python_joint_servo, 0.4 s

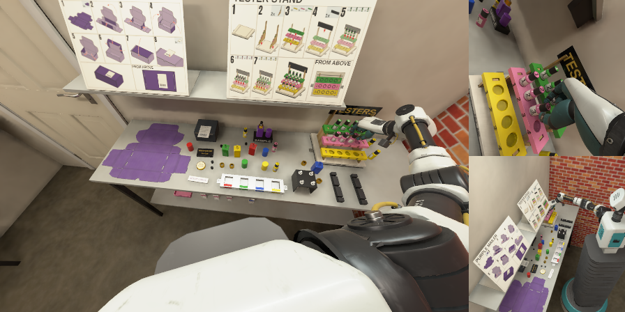R joints 17 65 51 95 -53 -70, 415 -713 147, 21 -18 -96, 94 31 14, 10, tips 14 30 125, 15 65 126, 7 45 63, -10 43 56, -22 41 51. Torso joints 439. Base. Head -14 55. Camera 61 -25 711, 55 -13 -82, -24 -97 0
arm.servo_j([0.290, 1.138, 0.881, 1.659, -0.927, -1.222])
arm.gripper.move(0.010)
arm.move_thumb(0.014, 0.030, 0.125)
arm.move_index(0.015, 0.065, 0.126)
arm.move_middle(0.007, 0.045, 0.063)
arm.move_ring(-0.010, 0.043, 0.056)
arm.move_little(-0.022, 0.041, 0.051)
torso.move(0.439)
base.move(0.000, 0.000, 0.000)
head.move(-0.245, 0.961)

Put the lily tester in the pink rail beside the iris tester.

arm.gripper.move(0.017)
arm.move_thumb(0.015, 0.024, 0.125)
arm.move_index(0.015, 0.069, 0.126)
arm.move_middle(0.006, 0.043, 0.072)
arm.move_ring(-0.010, 0.040, 0.063)
arm.move_little(-0.021, 0.039, 0.058)
base.move(0.000, 0.000, -0.001)
